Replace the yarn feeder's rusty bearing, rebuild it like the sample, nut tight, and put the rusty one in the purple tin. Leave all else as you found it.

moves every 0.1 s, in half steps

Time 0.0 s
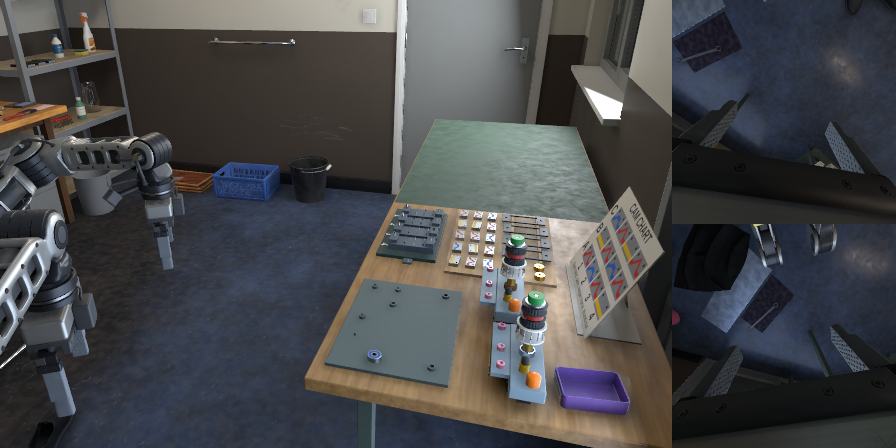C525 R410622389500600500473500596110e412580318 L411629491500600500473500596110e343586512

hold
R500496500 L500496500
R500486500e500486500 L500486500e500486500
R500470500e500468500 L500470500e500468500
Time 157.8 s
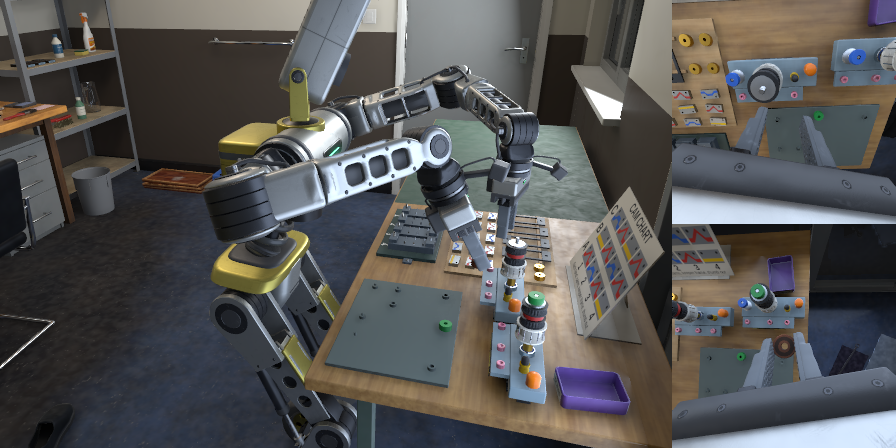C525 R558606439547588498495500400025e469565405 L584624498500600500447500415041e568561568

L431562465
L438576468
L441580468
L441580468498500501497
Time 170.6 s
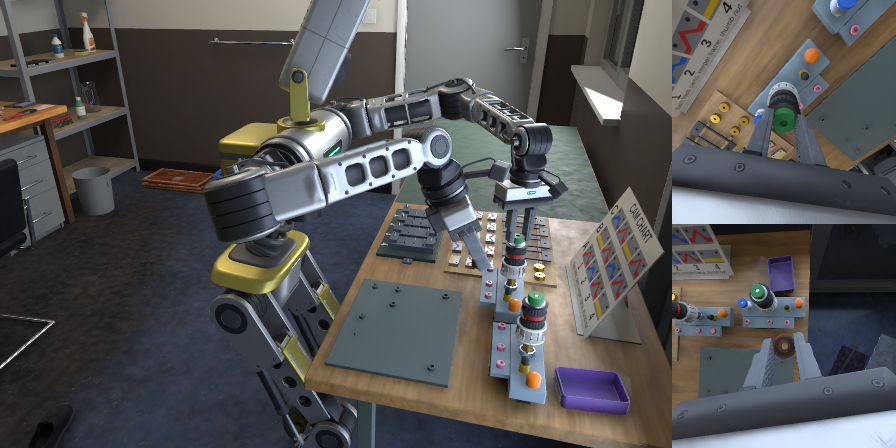C525 R558606439547588498495500400025e469565405 L594630504500600500403500477026e571569572

L501500502500620500500e501504502
L501500502500618500500
L501500502500618500500
L501500502500620500500
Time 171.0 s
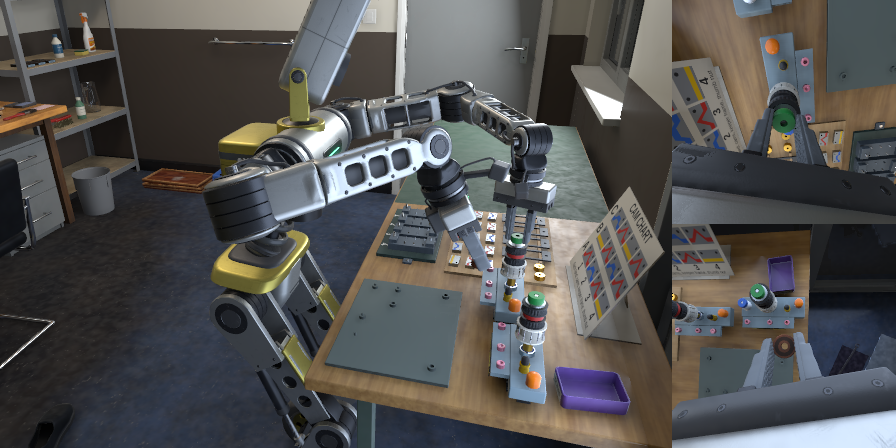C525 R558606439547588498495500400025e469565405 L594630504500600500420500560026e572571572

L501500502500620500500
L501500502500618500500
L501500502500618500500
L501500502500620500500
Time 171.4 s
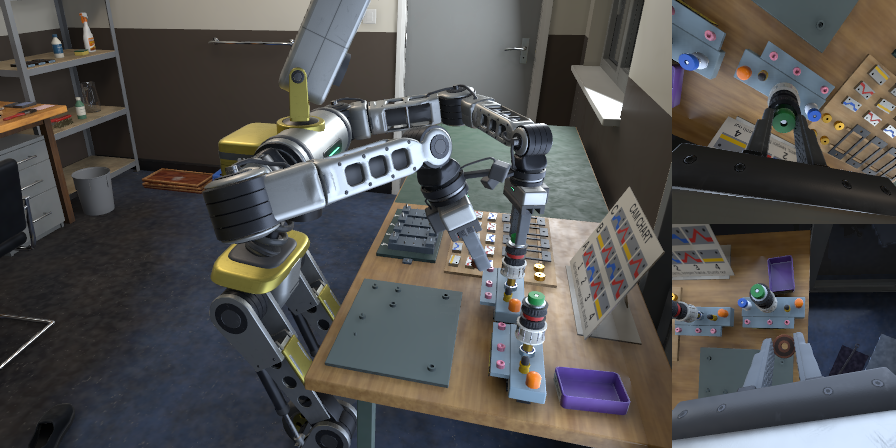C525 R558606439547588498495500400025e469565405 L594630504500600500506500600026e572574572

L500500500499620498500
L502500499499620498500
L502500499500612500500e499498498
L502500499500570500500
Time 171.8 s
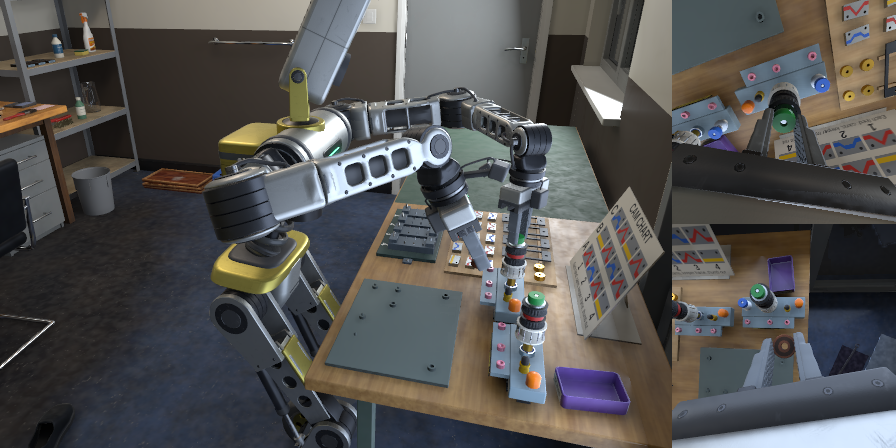C525 R558606439547588498495500400025e469566405 L594630504500600500580500560026e572575572

L500500500500526500500
hold
hold
L500500500500452500511
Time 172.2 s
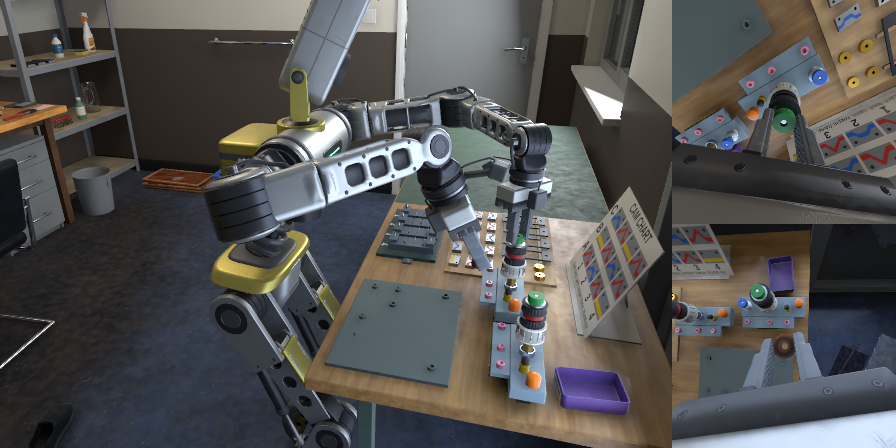C525 R558606439547588498495500400025e469566405 L594630504500600500586500551026e572575572

L500500500500402500500
L502500499500382500500
L502500499500382500500
L500500500500380500500
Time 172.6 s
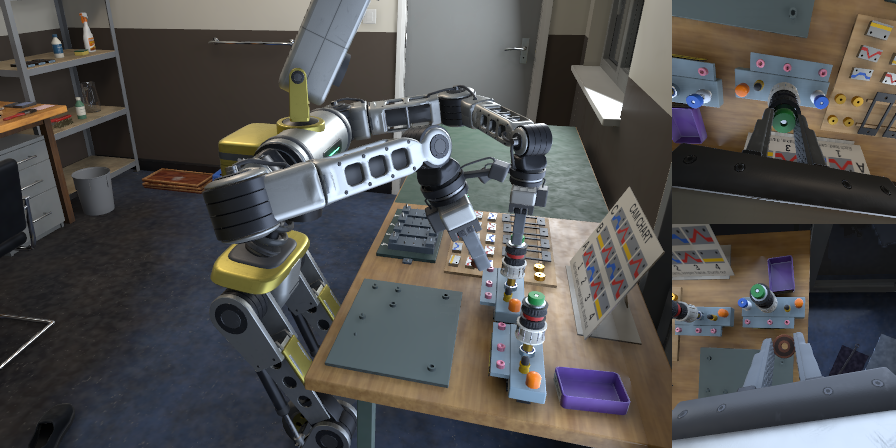C525 R558606439547588498495500400025e469566405 L594630504500600500526500597032e572574572

L500500500500380500500
L500500500500380500500
L500498500500382500500
L500500500500382500500e497486499
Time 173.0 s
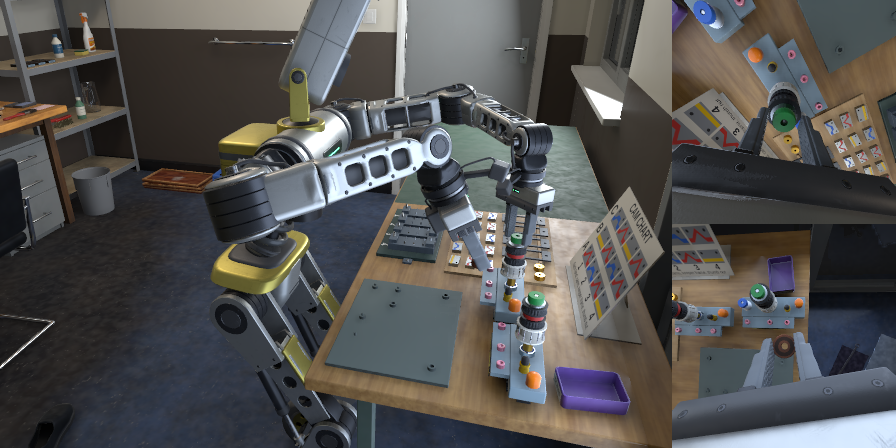C525 R558606439547588498495500400025e469566405 L594630504500600500451500587037e572572572

L500500500500380500500
L500500500500380500500
L500500500500380500500
L500500500500382500500
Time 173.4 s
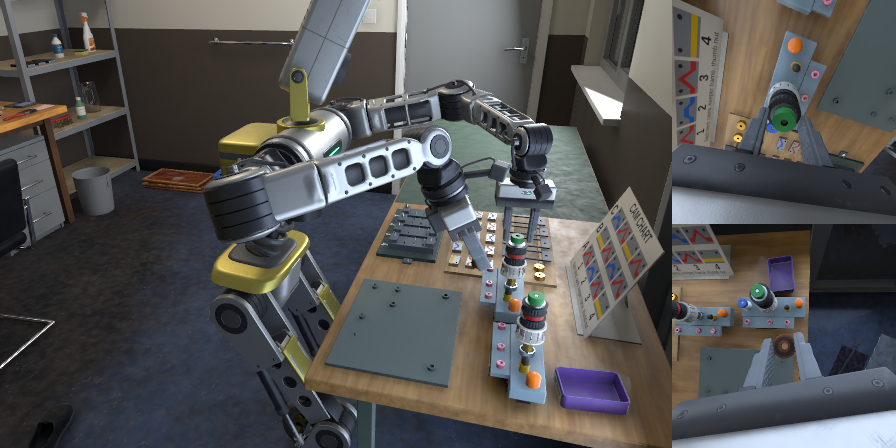C525 R558606439547588498495500400025e469565405 L594630504500600500402500518037e571570572

L500500500500382500500e496484498
L500500500500380500500
L500500500500380500500
L499500498500382500500
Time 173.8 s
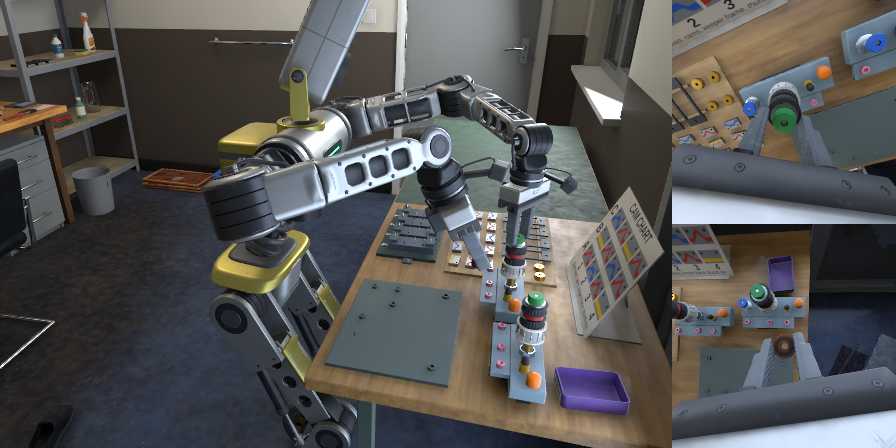C525 R558606439547588498495500400025e469565405 L594630504500600500423500436037e571567571

L500500500500382500500
L500500500500380500500
L500500500500380500500e492480495
L500498500500382500500
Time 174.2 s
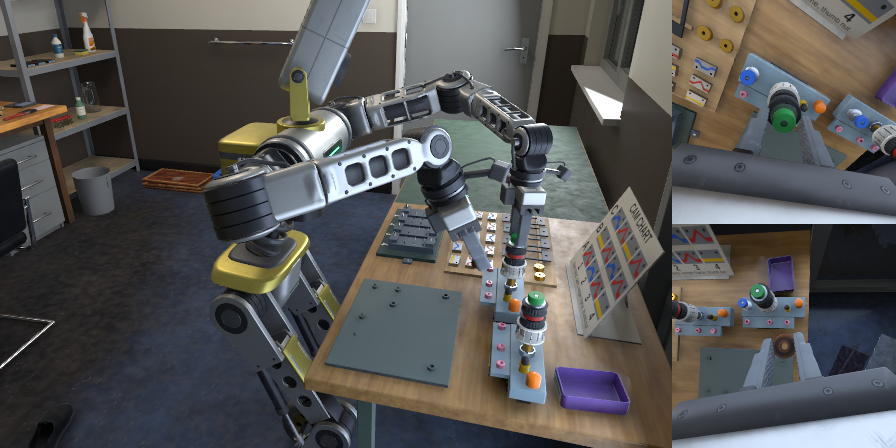C525 R558606439547588498495500400025e469565405 L594630504500600500500500400037e570564571

L500498500500382500500
L500500500500380500500
L500502500500380500500
L500500500500382500500
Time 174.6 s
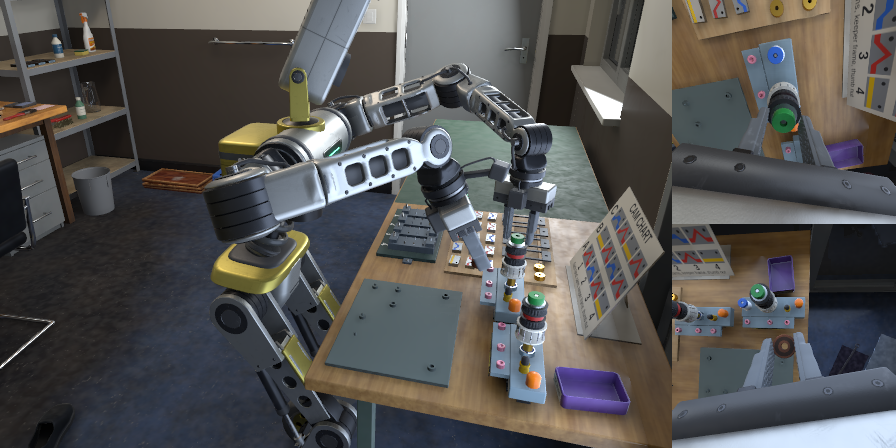C525 R558606439547588498495500400025e469565405 L595630504500600500577500436037e568560570

L500500500500398500483
L498500501500478500500
L500500500500566500500
L500500500500610500500
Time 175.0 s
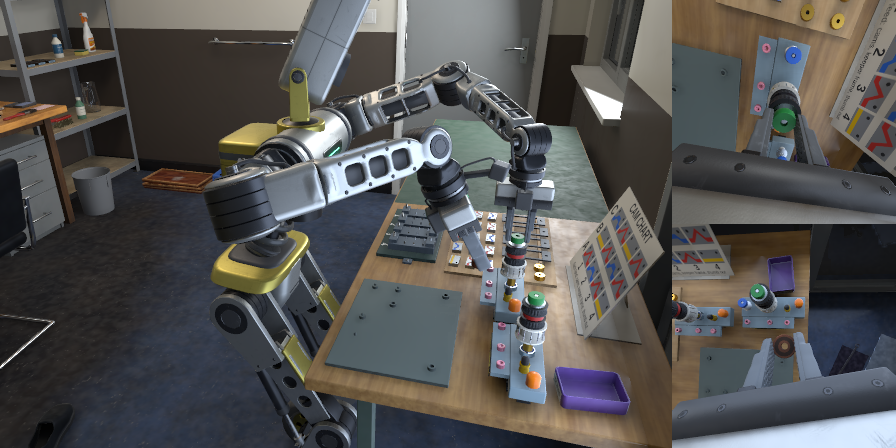C525 R558606439547588498495500400025e469565405 L594630504500600500592500461027e568560569

L500500500500618500500
L500500500500618500492e505512504
L500500500500620500500
L500500500500620500500
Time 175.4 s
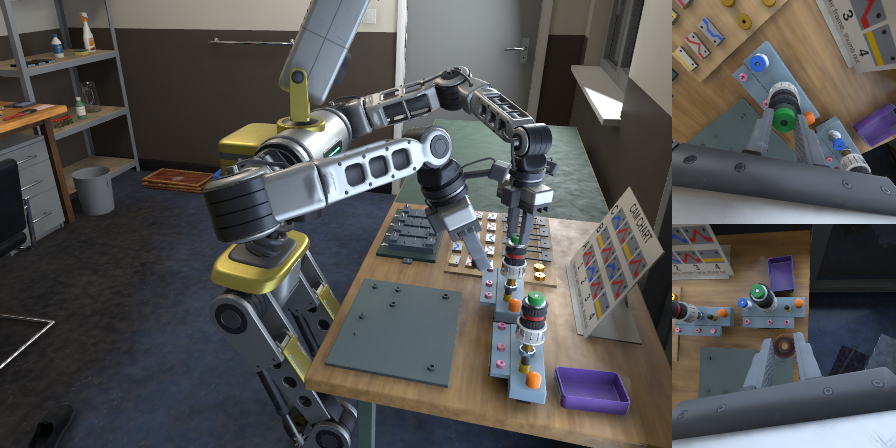C525 R558606439547588498495500400025e469566405 L594630504500600500530500405027e569563571

L500500500500620500500
L500500500500618500500
L500500500500618500500
L500500500500620500500
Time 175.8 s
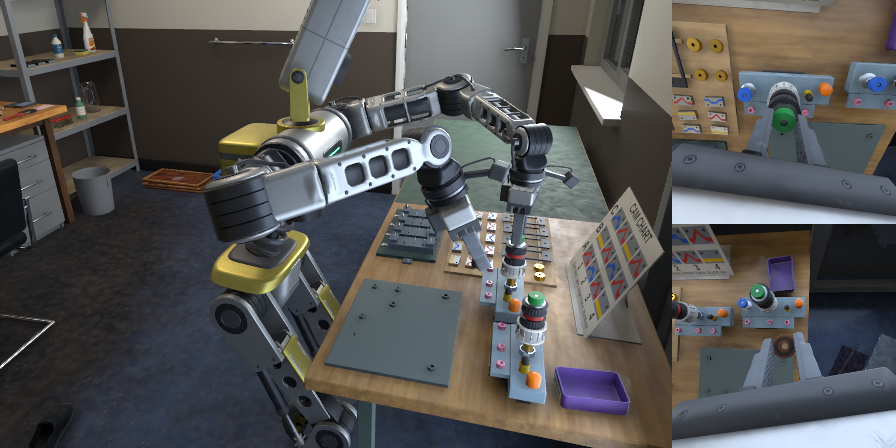C525 R558606439547588498495500400025e469566405 L594630504500600500446500416027e571567571

L500500500500620500500
L500500500500620500500e501504502
L500500500500618500500
L500500500500618500500
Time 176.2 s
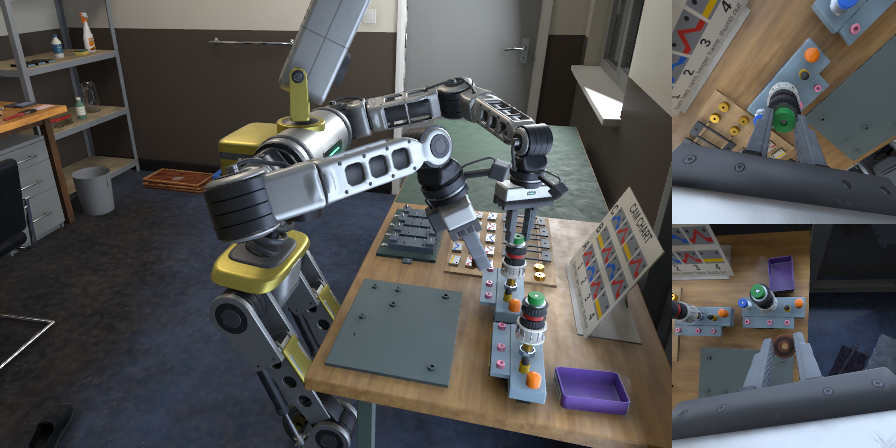C525 R558606439547588498495500400025e469565405 L594630504499600500403499477027e571569572

L500500500500620500500
L500500500499620498500
L500500500500620500500
L500500500500620500500
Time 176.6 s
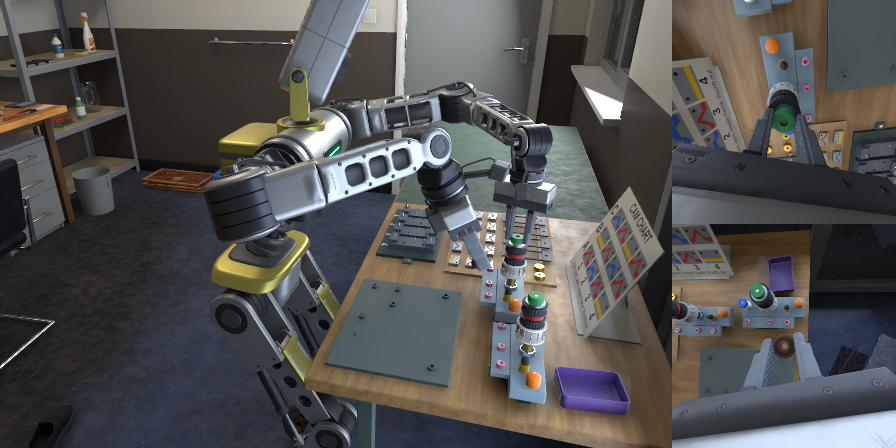C525 R558606439547588498495500400025e469565405 L594630504500600500420500560027e572572572

L500500500500620500500
L500500500500618500500
L500500500500618500500
L500500500500620500500
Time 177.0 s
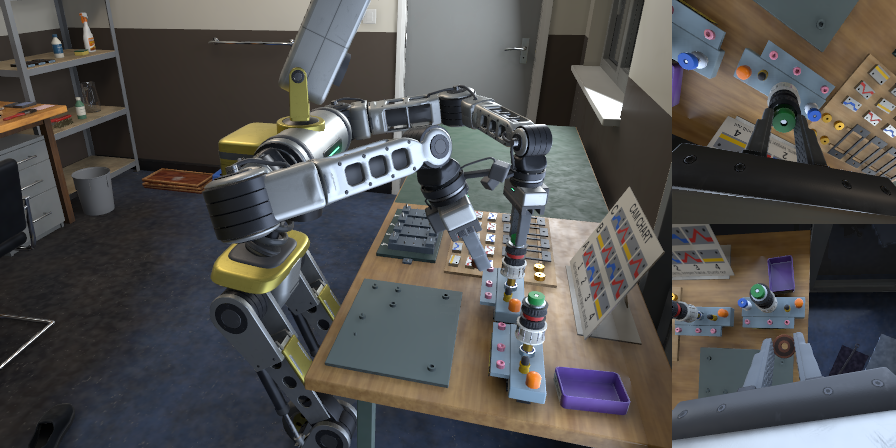C525 R558606439547588498495500400025e469565405 L594630504500600500506500600027e572574572

L500500500500620500500e500500500
L500500500500618500500
L500500500500610500500
L500500500500572500500
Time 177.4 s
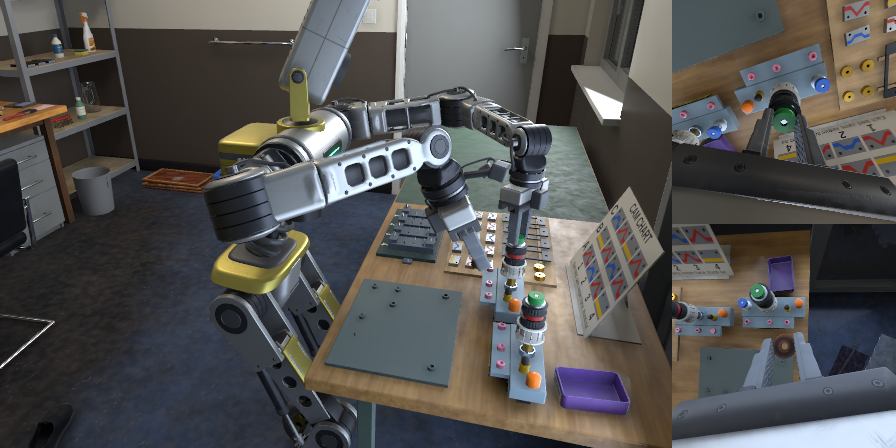C525 R558606439547588498495500400025e469566405 L594630504500600500573500568027e572575572

hold
hold
L500500500500500500500
L500500500500492500510
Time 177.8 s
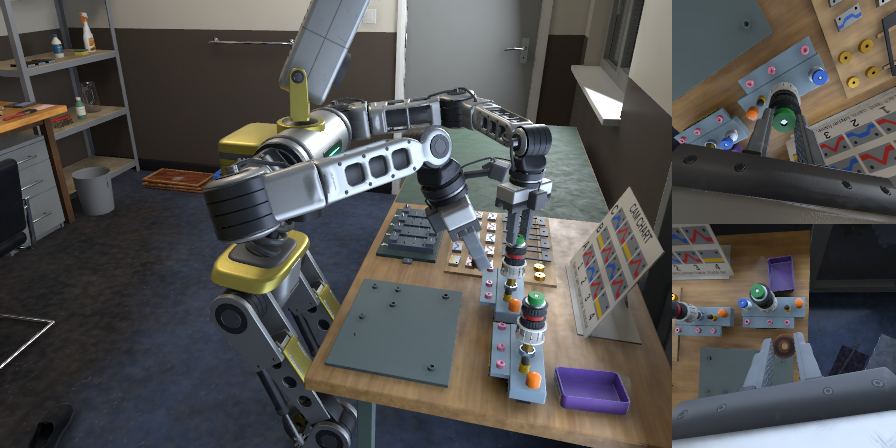C525 R558606439547588498495500400025e469565405 L594630504500600500586500551027e572575572

L500500500500452500500
L500500500500408500500
L500500500500386500500
L500500500500382500500
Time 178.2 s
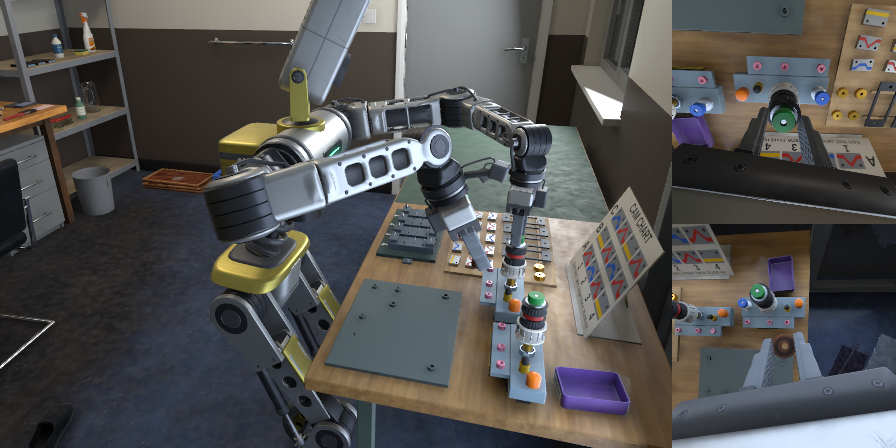C525 R558606439547588498495500400025e469565405 L594630504500600501536499593037e572575572

L500500500500380500500
L500500500500380500500e497486499
L500500500500380500500
L500498500500382500500
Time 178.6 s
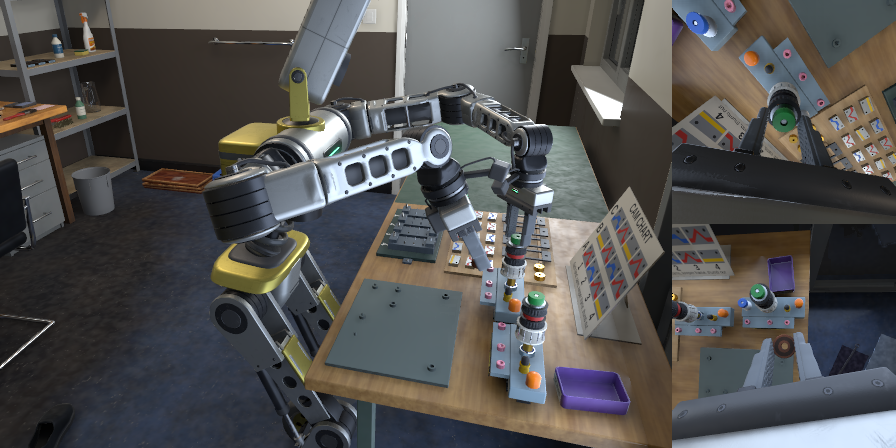C525 R558606439547588498495500400025e469565405 L594630504500600501451499587037e572572572

L500500500500382500500
L500500500499380498500
L500500500499380498500
L500500500500382500500
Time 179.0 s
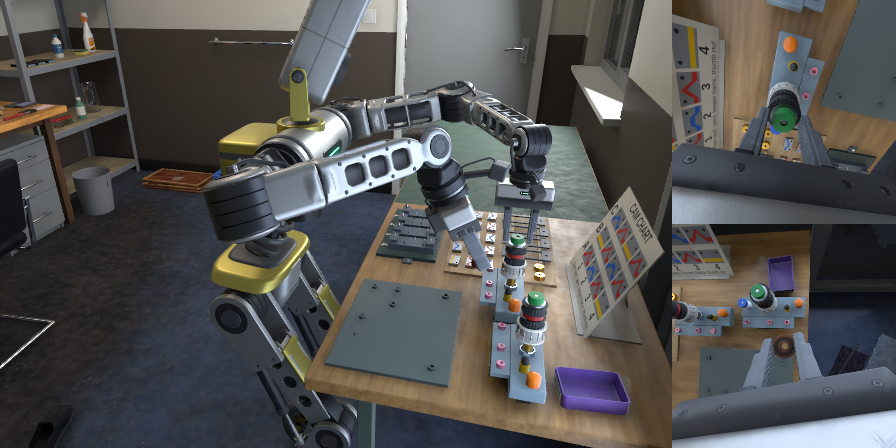C525 R558606439547588498495500400025e469565405 L594630504500600500402500518037e572571572

L500500500500382500500e496484498
L500500500500380500500
L500498500500380500500
L500500500500382500500
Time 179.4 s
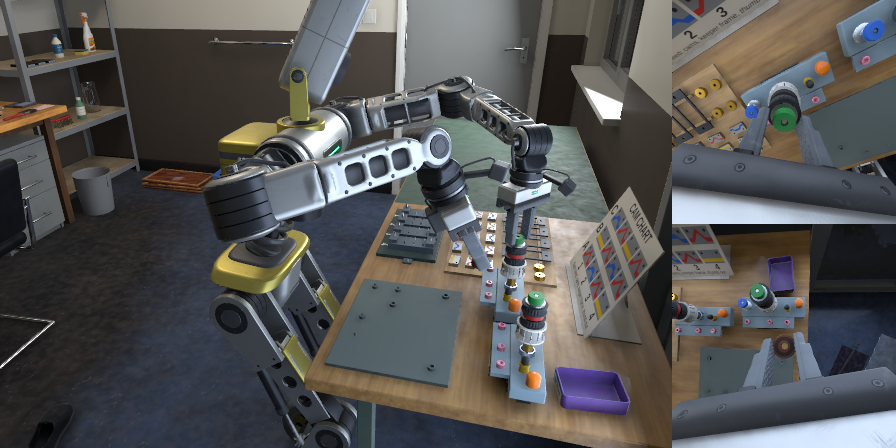C525 R558606439547588498495500400025e469565405 L594630504500600500423500436037e571568571

L500500500500382500500
L500500500500382500500
L500500500500382500500e493482497
L499500498500380500500
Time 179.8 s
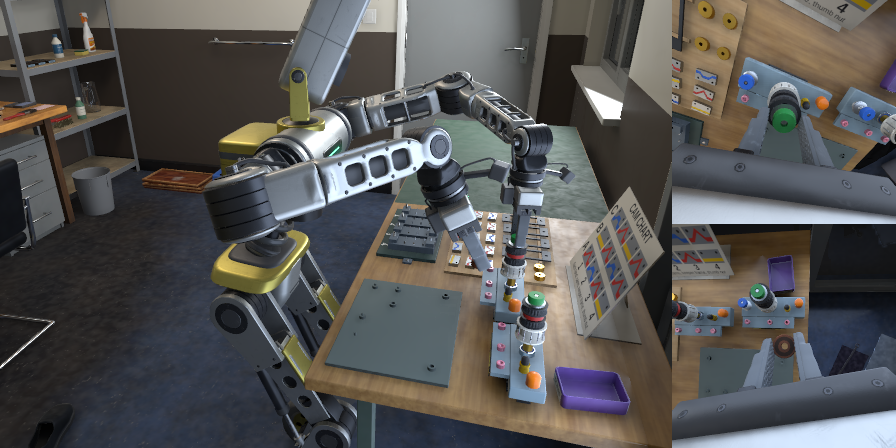C525 R558606439547588498495500400025e469565405 L594630504500600500488500401037e570565571

L500500500500380500500
L500500500500380500500
L498500501500382500500
L500498500500382500500
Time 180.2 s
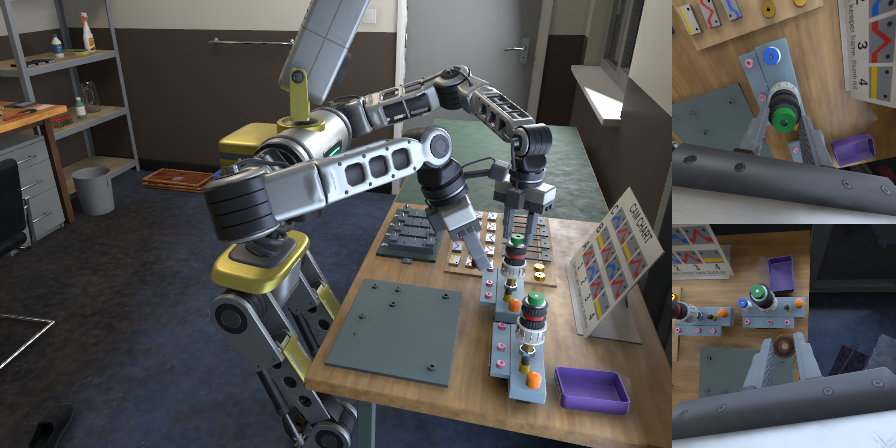C525 R558606439547588498495500400025e469565405 L594630504500600500577500436037e569562570

L500500500500382500500e490478492
L500500500500396500483
L500500500500478500500
L500500500500566500500
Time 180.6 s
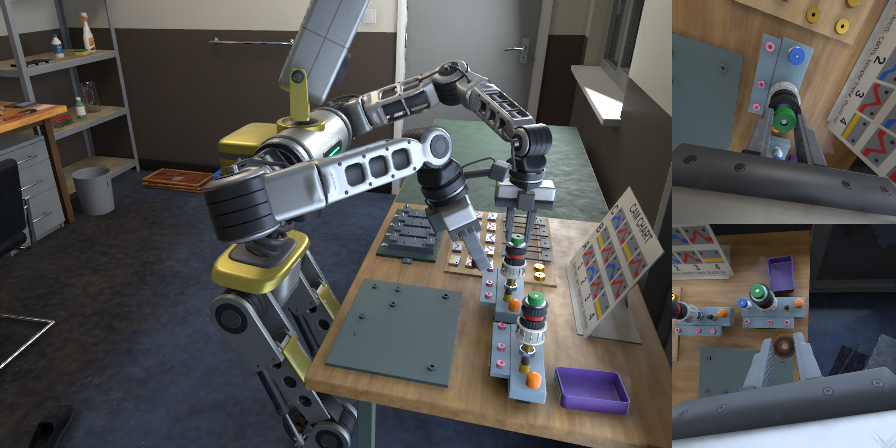C525 R558606439547588498495500400025e469565405 L594630504500600500598500479027e567559569

L500500500500610500500
L500500500500618500492
L500500500500620500500
L500500500500620500500
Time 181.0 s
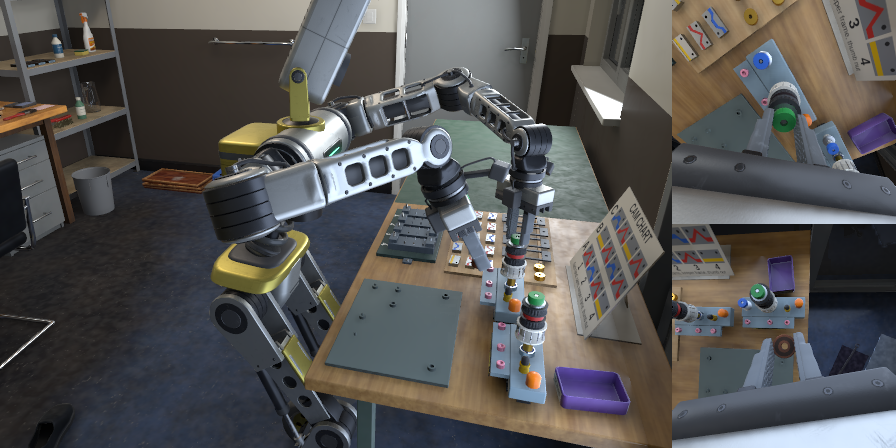C525 R558606439547588498495500400025e469565405 L594630504500600500549500413026e569563570

L500500500500620500500
L500500500500620500500
L500500500500618500500e502508503
L500500500500618500500
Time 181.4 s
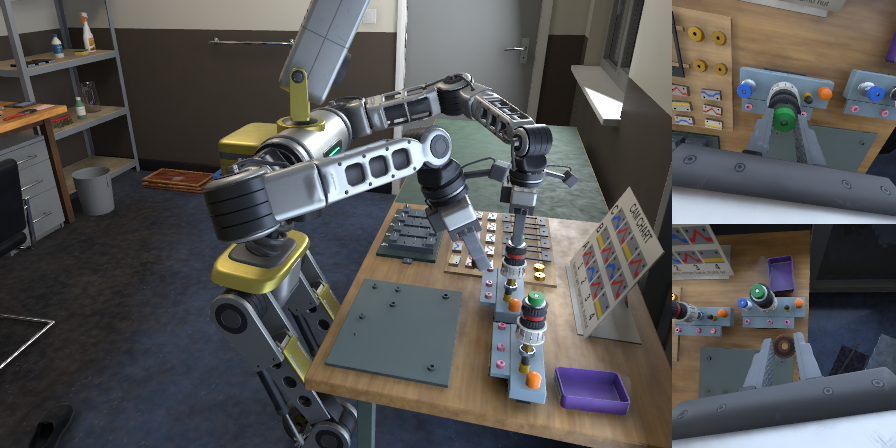C525 R558606439547588498495500400025e469565405 L594630504500600500455500411026e570566571

L500500500500620500500
L500500500500620500500
L500500500500620500500
L500500500500618500500
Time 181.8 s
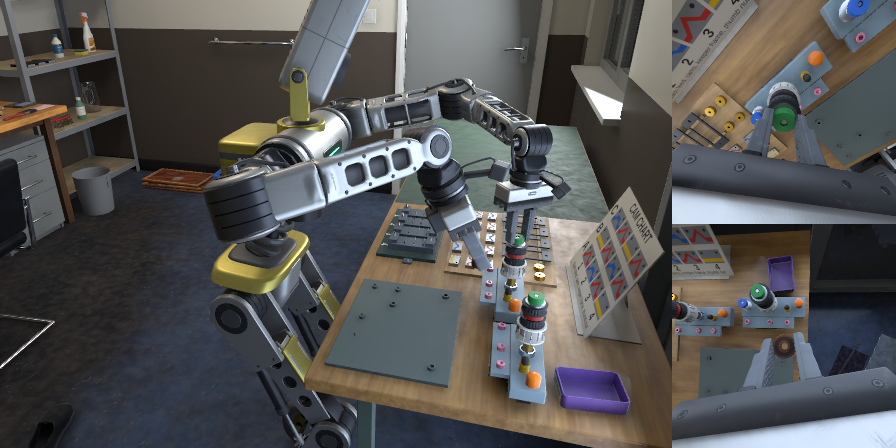C525 R558606439547588498495500400025e469565405 L594630504500600500402500478026e571569572

L500500500500618500500
L500500500500620500500
L500500500500620500500
L500500500500620500500e501504502
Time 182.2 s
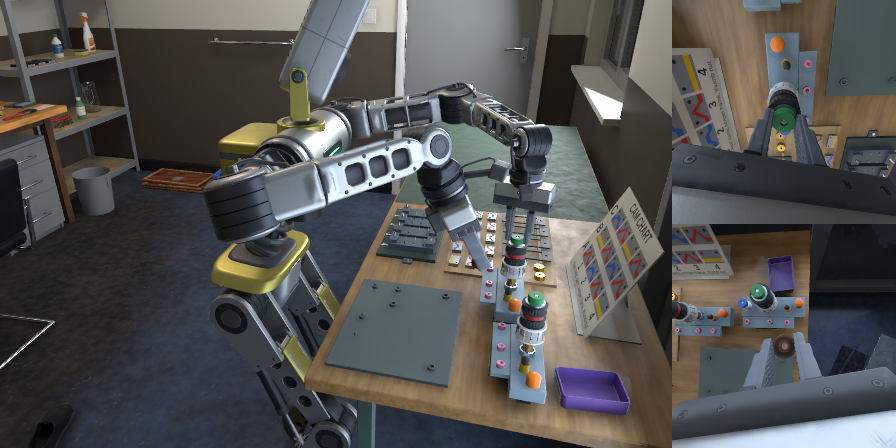C525 R558606439547588498495500400025e469565405 L594630504500600500421500561026e572572572

L500500500500620500500
L500500500500618500500
L500500500500618500500
L500500500500620500500
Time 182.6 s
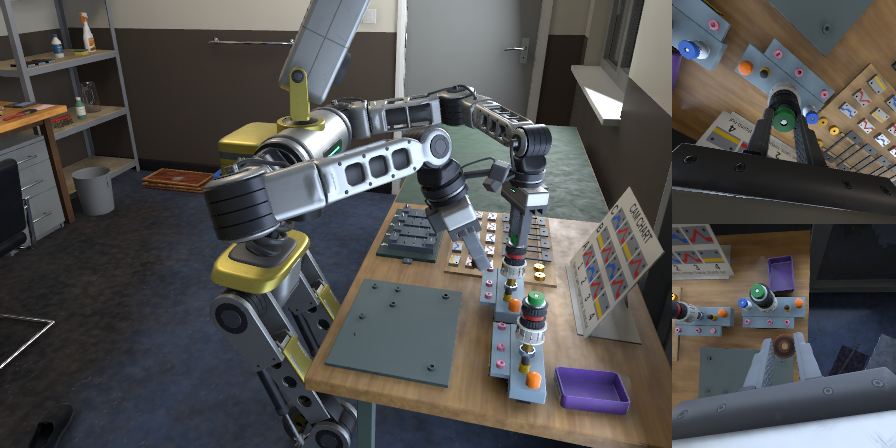C525 R558606439547588498495500400025e469565405 L594630504500600500496500600026e572573572

L500500500500620500500
L500500500500620500500
L500500500500618500500
L500500500500610500500
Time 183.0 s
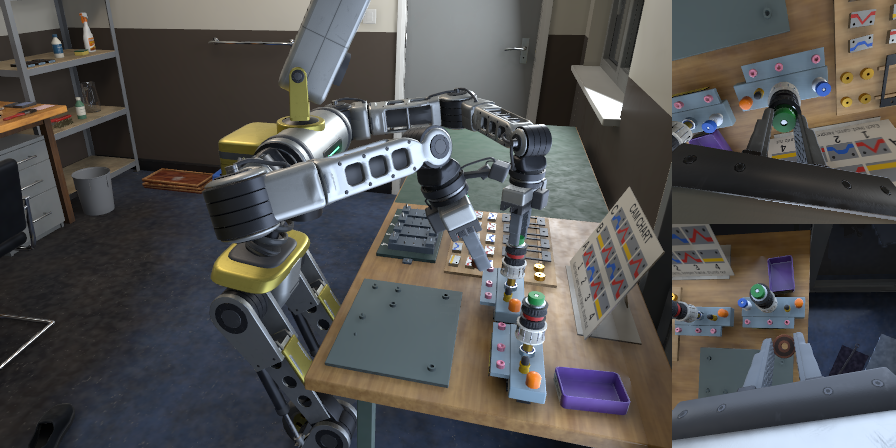C525 R558606439547588498495500400025e469565405 L594630504500600500574500568026e573576573

L500500500500572500500
hold
hold
hold
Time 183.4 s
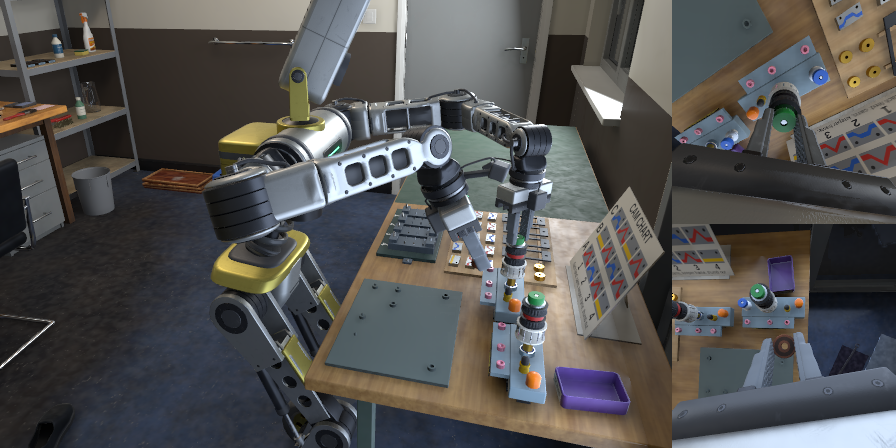C525 R558606439547588498495500400025e469565405 L594630504500600500586500551026e573576573

L500500500500454500511e499492498
L500500500500408500500
L500500500500388500500
L500500500500388500500
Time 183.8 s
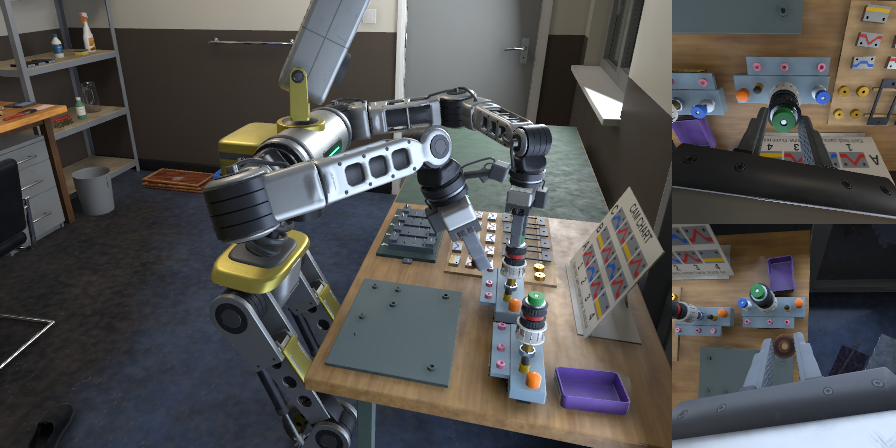C525 R558606439547588498495500400025e469565405 L594630504500600500539500592037e572575573

L500500500500388500500
L500500500500388500500e497486499
L500500500500386500500
L500498500500386500500
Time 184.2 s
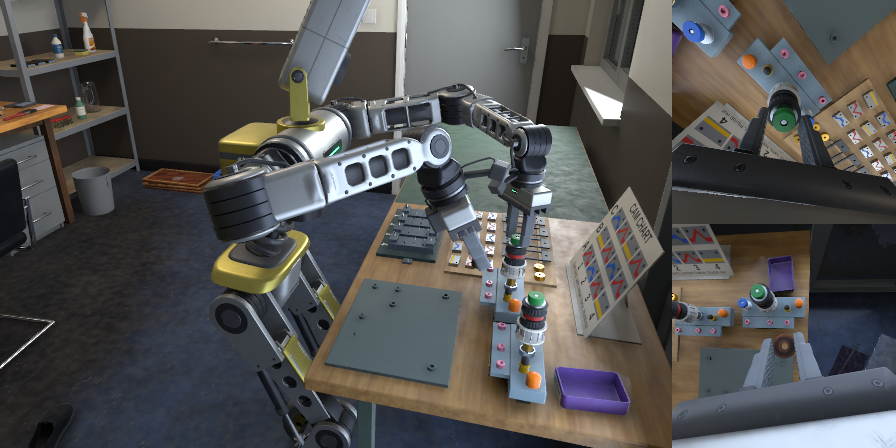C525 R558606439547588498495500400025e469565405 L594630504500600500458500591037e572573572

L500500500500388500500
L500500500500388500500
L500500500500386500500
L500500500500386500500
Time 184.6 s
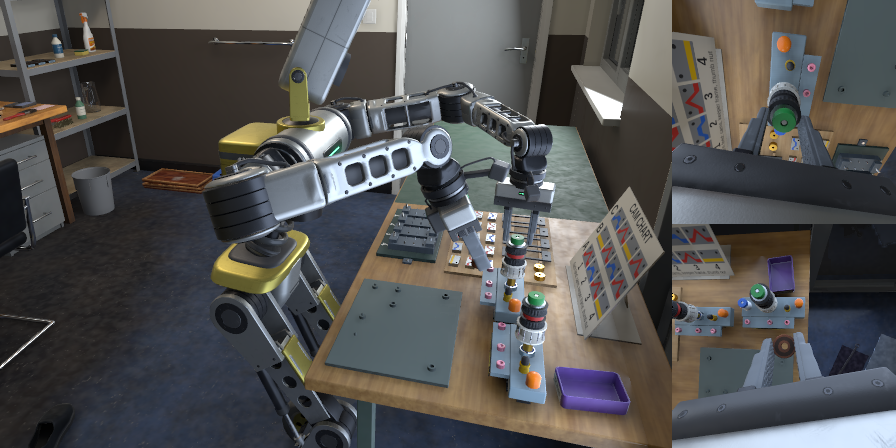C525 R558606439547588498495500400025e469565405 L594630504500600500405500530037e572571572

L500500500500388500500e496484500
L500500500500388500500
L500500500500388500500
L500500500500386500500
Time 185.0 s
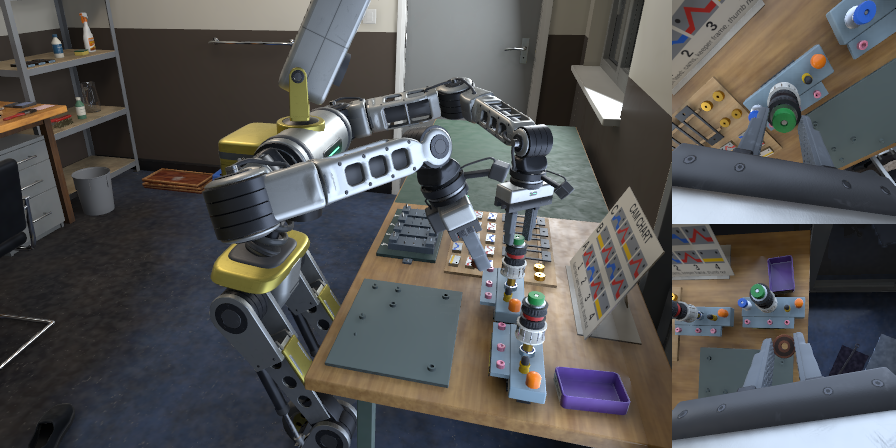C525 R558606439547588498495500400025e469565405 L594630504500600500413500450037e571569571

L500500500500386500500
L497500499500388500500
L498500501500388500500
L500498500500388500500
